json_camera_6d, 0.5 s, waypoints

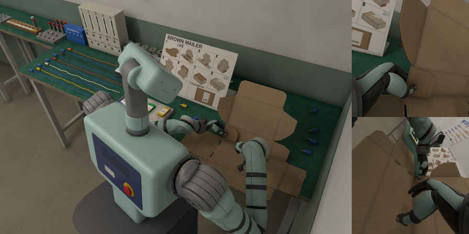R 285 166 1228, 32 58 75, -44 -61 66, 55, tips 12 6 104, 18 73 106, 3 73 105. L 233 75 1346, 82 57 0, -39 55 -74, 0, tips 13 -36 101, 15 -49 105, 4 -48 104. Base. Camera 1037, -5 -72 -70
{"right": {"position": [0.285, 0.166, 1.228], "rotation": [-0.839, 0.542, -0.057, -0.438, -0.609, 0.661], "gripper": 0.055, "thumb": [0.012, 0.006, 0.104], "index": [0.018, 0.073, 0.106], "middle": [0.003, 0.073, 0.105]}, "left": {"position": [0.233, 0.075, 1.346], "rotation": [0.425, -0.606, -0.673, -0.387, 0.550, -0.740], "gripper": 0.000, "thumb": [0.013, -0.036, 0.101], "index": [0.015, -0.049, 0.105], "middle": [0.004, -0.048, 0.104]}, "base": [0.000, 0.000, 0.000]}

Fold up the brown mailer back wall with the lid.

{"right": {"position": [0.343, 0.173, 1.204], "rotation": [-0.893, 0.449, 0.044, -0.305, -0.672, 0.676], "gripper": 0.031, "thumb": [0.012, 0.019, 0.104], "index": [0.018, 0.061, 0.105], "middle": [0.003, 0.061, 0.105]}, "left": {"position": [0.211, 0.065, 1.358], "rotation": [0.426, -0.609, -0.669, -0.379, 0.552, -0.743], "gripper": 0.000, "thumb": [0.012, -0.052, 0.093], "index": [0.017, -0.032, 0.097], "middle": [0.004, -0.042, 0.101]}, "base": [0.000, 0.000, 0.000]}
